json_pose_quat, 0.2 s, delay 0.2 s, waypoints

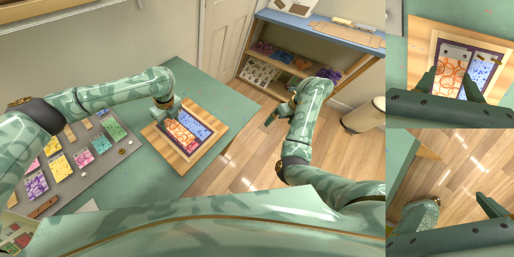R 439 -457 15, 0 0 -100, 0 -100 0, 110. L 453 56 81, 0 1 -100, 64 -77 -1, 57. Base. Camera 143 -7 533, 51 -6 -86, -11 -99 0
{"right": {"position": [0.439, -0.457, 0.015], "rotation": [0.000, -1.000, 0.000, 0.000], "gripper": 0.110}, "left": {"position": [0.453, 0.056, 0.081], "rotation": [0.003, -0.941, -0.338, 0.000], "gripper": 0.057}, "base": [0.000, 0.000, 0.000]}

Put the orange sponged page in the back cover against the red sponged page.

{"right": {"position": [0.439, -0.457, 0.016]}, "left": {"position": [0.452, 0.056, 0.065], "rotation": [0.002, -0.941, -0.339, -0.001], "gripper": 0.047}}
